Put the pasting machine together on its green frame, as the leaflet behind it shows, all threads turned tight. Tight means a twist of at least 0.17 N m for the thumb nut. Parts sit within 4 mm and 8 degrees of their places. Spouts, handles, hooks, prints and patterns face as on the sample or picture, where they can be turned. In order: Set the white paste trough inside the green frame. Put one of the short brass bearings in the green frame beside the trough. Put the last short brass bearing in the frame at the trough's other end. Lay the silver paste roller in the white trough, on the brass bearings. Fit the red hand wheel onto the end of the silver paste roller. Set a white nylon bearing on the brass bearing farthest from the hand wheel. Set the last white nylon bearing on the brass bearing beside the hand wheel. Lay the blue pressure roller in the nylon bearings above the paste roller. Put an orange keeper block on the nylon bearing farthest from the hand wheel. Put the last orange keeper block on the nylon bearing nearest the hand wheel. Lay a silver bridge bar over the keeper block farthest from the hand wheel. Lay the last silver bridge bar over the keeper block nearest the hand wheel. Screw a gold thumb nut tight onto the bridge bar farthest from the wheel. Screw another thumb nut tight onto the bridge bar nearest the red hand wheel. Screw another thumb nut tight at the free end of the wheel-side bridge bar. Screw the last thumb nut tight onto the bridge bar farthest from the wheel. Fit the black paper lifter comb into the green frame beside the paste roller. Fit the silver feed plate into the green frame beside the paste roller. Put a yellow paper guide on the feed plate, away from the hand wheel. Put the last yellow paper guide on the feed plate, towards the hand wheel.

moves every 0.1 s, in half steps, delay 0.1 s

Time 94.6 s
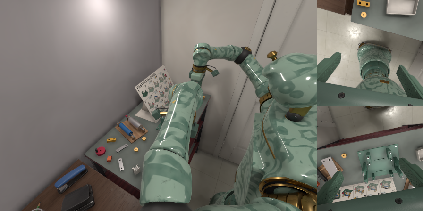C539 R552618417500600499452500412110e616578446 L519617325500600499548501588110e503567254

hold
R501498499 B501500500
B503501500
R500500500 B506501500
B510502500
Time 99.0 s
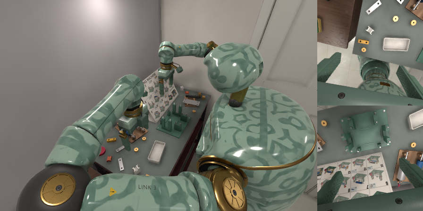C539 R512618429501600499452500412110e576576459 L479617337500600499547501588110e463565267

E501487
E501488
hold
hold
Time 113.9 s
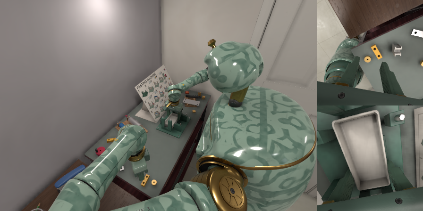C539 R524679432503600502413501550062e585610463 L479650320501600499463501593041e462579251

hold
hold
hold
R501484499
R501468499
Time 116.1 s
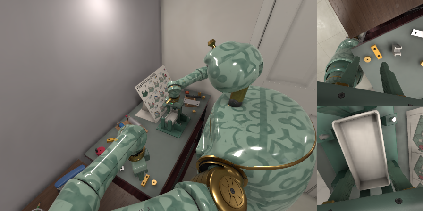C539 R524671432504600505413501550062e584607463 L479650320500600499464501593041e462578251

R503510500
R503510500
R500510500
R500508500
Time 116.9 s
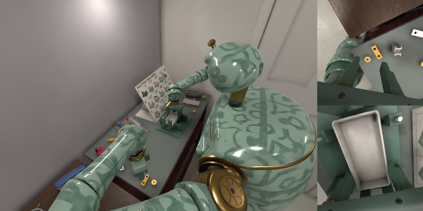C539 R524676432504600505413501550062e584609463 L479650320500600499464501593041e462578251

R500510500
R500508500
R501508499
R501510499
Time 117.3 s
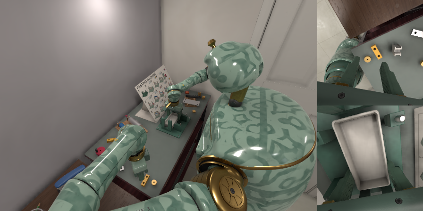C539 R524678432504600505413501550062e584610463 L479650320500600499464501593041e462578251

R503510500
R501496501
hold
hold
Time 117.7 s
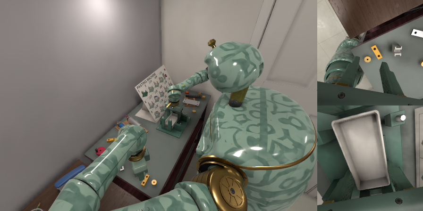C539 R524679432504600504413501550062e584610463 L479650320501600499464501593041e462579251

R501498499
hold
hold
R501484499
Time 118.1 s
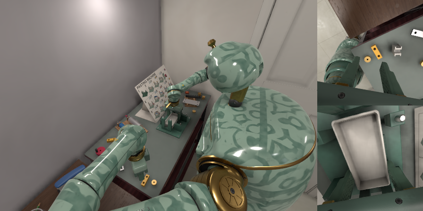C539 R524678432504600505413501550062e584610463 L479650320500600499464501593041e462578251

R501470499
R501458499
R500456500501500499500
R500464500
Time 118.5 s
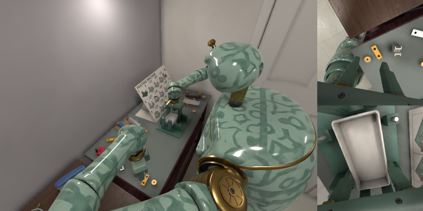C539 R524672432504600505413501550062e584608463 L479650320500600499464501593041e462578251

R500474500
R500486500
hold
R501498499
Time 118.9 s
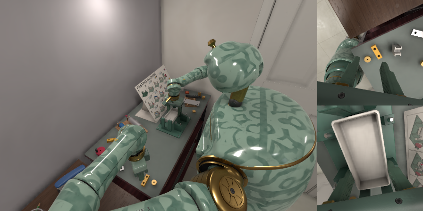C539 R524667432505600506413501550062e584605463 L479650320500600499464501593041e462578251

hold
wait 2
R501520501501500501500
R501542504
R501548504
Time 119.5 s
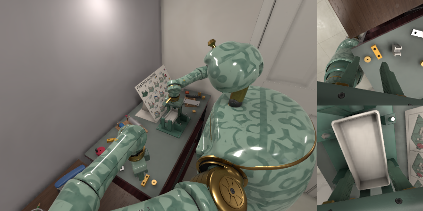C539 R524670432504600506413501550062e584606463 L479650320500600499464501593041e462578251

R501542501
R501528499
R501516499
R501510499
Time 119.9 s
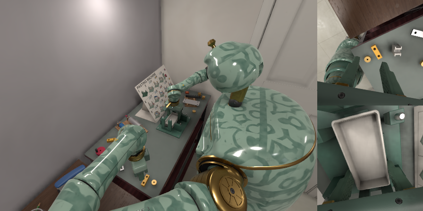C539 R524678432504600506413501550062e584610463 L479650320500600499464501593041e462578251

R500508500
hold
hold
R500498500
hold
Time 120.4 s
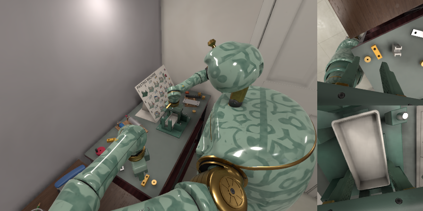C539 R524680432505600506413501550062e584611463 L479650320500600499463501593041e462578251

hold
hold
R501500499500500500508
hold
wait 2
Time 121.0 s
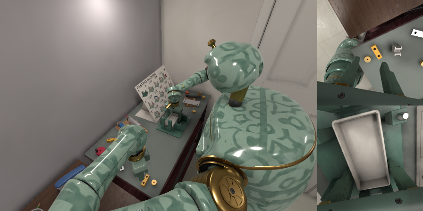C539 R524680432504600506413501550070e584611463 L479650320500600499464501593041e462578251

R500490500
R500470500
R500446500
R501420499
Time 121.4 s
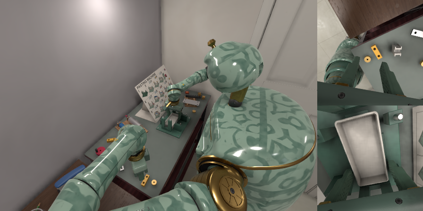C539 R524675432504600506413500550070e584609463 L479650320500600499464501593041e462578251

R501408499
R503414500
R508428506
R522446520500498500500
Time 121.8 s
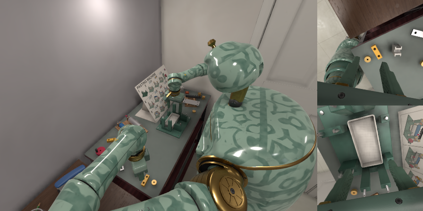C539 R525657433504600507413500550070e585602464 L479650320500600499463501593041e462578251

R539466538500498500465
R558484555497498500500
R571500568497496500500
R576510574499496501500
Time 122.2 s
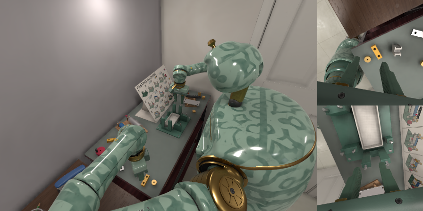C539 R534651442503600505412501548035e597598463 L479650320501600499464501593041e462579251

R578516572499496501500
R576518571500496500500
R576518571499494499500
R575518572497494500500
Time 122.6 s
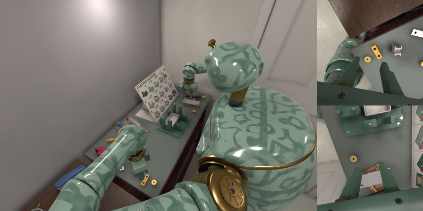C539 R550655457502600504411500545035e619600458 L479650320501600499463501593041e462579251

R575518572499496501500
R578518572499496501500
R576518571499496501500e546506470
R576518571499494499500e534506475
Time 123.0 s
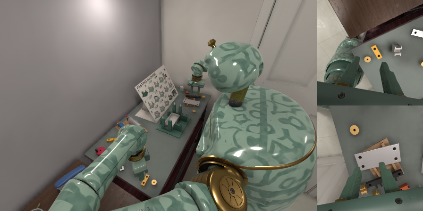C539 R567659473500600501409500542035e634600450 L479650320501600499464501593041e462579251

R576522571499494499500e527502479
R575528569500496500500e519500485
R568534565499498501500e513504490
R556542552500498500500
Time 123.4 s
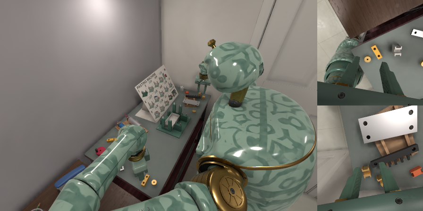C539 R583665488499600500408500538035e640600446 L479650320500600499464501593041e462579251

R538546536500498500500
R519540517
R507528507
hold
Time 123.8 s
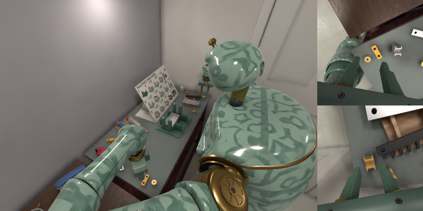C539 R590674495499600499407499537035e640601446 L479650320501600499463501593041e462578251

R500502500
hold
hold
R500500500500498500500
hold
